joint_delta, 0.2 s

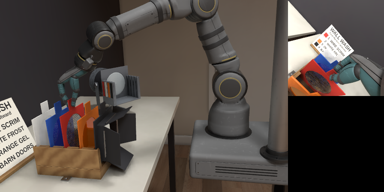R joints 0 14 31 97 -36 43 49, 515 194 200, 0 0 -100, 100 1 0, 0, tips 13 35 105, 18 47 105, 4 47 105. Torso joints 468. Base. Camera 117 882 413, 24 -94 -26, -97 -23 -6

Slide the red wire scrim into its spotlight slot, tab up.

R515485514429555571433500t501510497i499493497m500496498 B500500500
